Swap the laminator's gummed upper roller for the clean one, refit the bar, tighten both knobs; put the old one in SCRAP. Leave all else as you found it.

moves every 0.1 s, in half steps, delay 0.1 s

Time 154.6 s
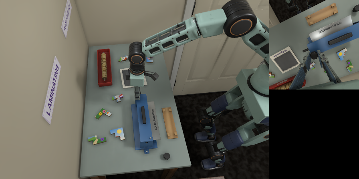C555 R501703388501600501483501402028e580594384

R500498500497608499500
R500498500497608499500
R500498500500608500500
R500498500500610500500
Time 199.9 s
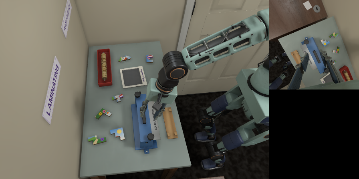C555 R513676347475597495403476504046e611573362

R503454538515450531540
R506468524515462524540
R507482510509474516540
R502492506506488508540
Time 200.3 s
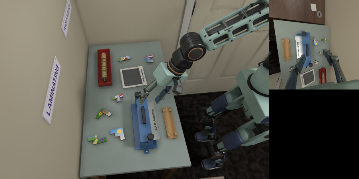C555 R513665356457590491416456468081e623565372

R500498500501496502540
R501500497500500500529
hold
hold
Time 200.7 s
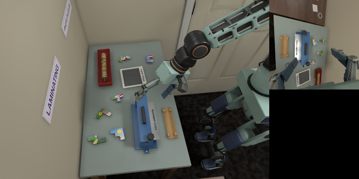C555 R514664357454588490420454462137e625564374

hold
hold
hold
hold
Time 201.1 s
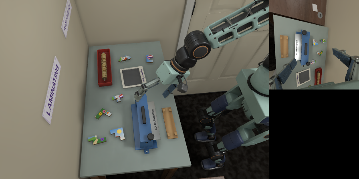C555 R514664357454588491420454462138e625564374

hold
hold
hold
hold
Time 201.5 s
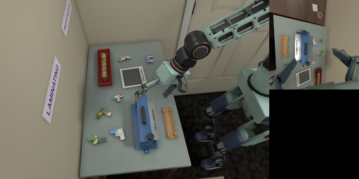C555 R514664357454588490420454462138e625564374

done
